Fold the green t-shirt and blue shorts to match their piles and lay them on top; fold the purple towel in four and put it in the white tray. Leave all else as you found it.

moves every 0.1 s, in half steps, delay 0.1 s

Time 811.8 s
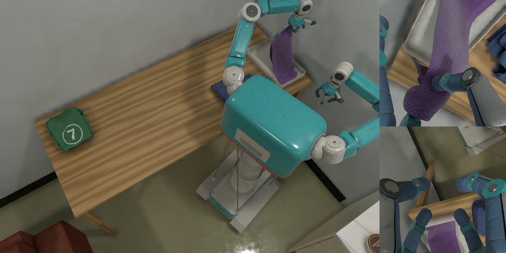C562 R671826457500600500416500555042t500472624i528500623m500528623r472500623e720788408 L644816563502599513533511406000t500494613i575500622m500481624r409500613e572763538

L494522521e498506504
L492522521500498500500
L494522521500498498500
L492524521502498498500
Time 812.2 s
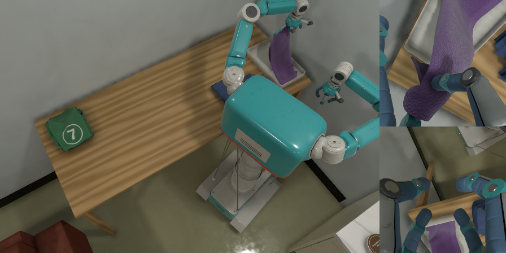C562 R671826457500600500416500555042t500472624i528500623m500528623r472500623e720788408 L642821569502599513534511407000t500494613i575500622m500481624r409500613e572765539

L492522521502498498500
L492522521
L494524521500498500500
L494524521502498500500
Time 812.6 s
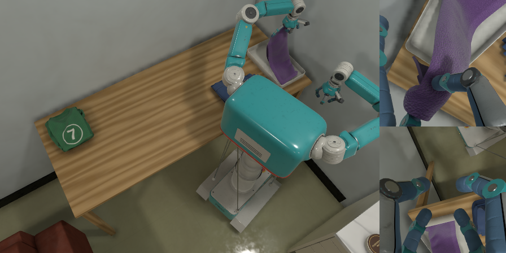C562 R671826457500600500416500555042t500472624i528500623m500528623r472500623e720788408 L641827573503599514536511407000t500494613i575500622m500481624r409500613e571769541

L492522519504498500500
L492520519504496500500
L492520519504496502500
L492522519504498502500
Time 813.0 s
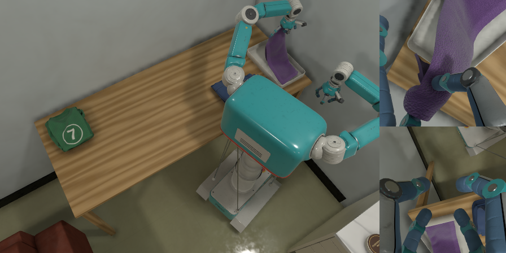C562 R671826457500600500416500555042t500472624i528500623m500528623r472500623e720788408 L640832578503599515538513408000t500493613i575500622m500481624r409500613e571772542

L494520519504498502500
L493518517504498500500
L493516515504498500500
L493514513504498502500
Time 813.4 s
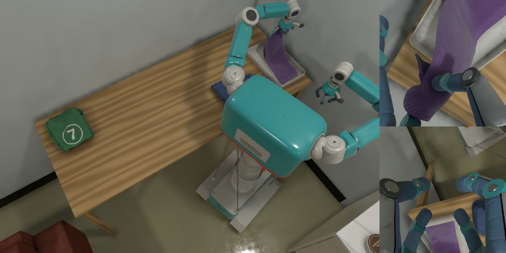C562 R671826457500600500416500555042t500472624i528500623m500528623r472500623e720788408 L639837582502598518539516409000t500493613i575500622m500481624r409500613e572775543

L495514512
L495514511504500500500
L495512511
L495508509502498500500
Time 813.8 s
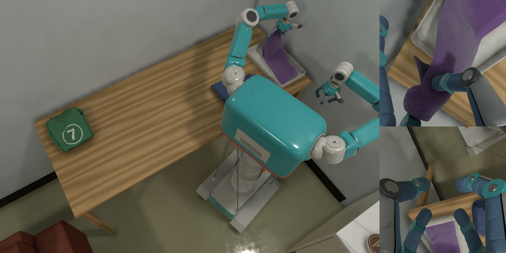C562 R671826457500600500416500555042t500472624i528500623m500528623r472500623e720788408 L638841586501598521540519410000t500493613i575500622m500481624r409500613e572777543

L497508508
L497508506502498502500
L497506506
L496504504502500500500
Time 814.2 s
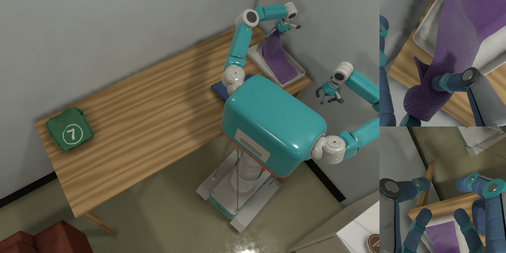C562 R671826457500600500416500555042t500472624i528500623m500528623r472500623e720788408 L637844588500598522541520411000t500493613i575500622m500481624r409500613e573778544

L496504504502500500500
L494502503
L496500502
L498498500
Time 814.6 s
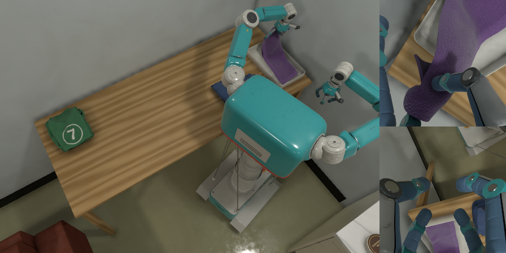C562 R671826457500600500416500555042t500472624i528500623m500528623r472500623e720788408 L636845589500597523541521411000t500493613i575500622m500481624r409500613e573779544

hold
hold
hold
hold
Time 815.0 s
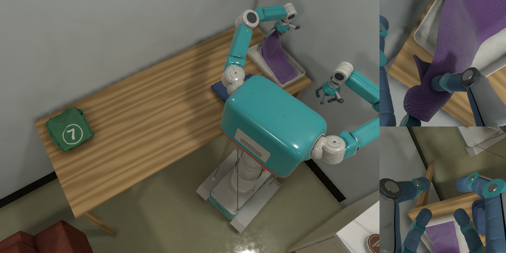C562 R671826457500600500416500555042t500472624i528500623m500528623r472500623e720788408 L636846589500597523541521411000t500493613i575500622m500481624r409500613e573779544

L496496502
L495496507502498500500
L491496513502498502500
L489496515504500502500
